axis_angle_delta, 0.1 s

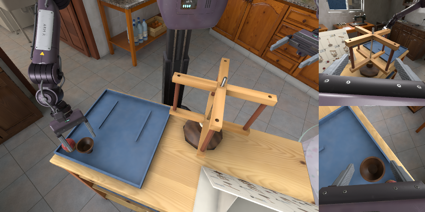R 489 -505 99, 44 29 -85, 54 -84 0, 86. L 376 291 361, 30 -92 -26, -95 -31 0, 110. Base. Camera 830 -241 690, -63 9 -77, 13 99 1

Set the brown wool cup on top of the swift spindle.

right position: 0.0 0.0 -0.8
left position: 0.0 0.0 0.0
base: 0.0 0.0 0.0
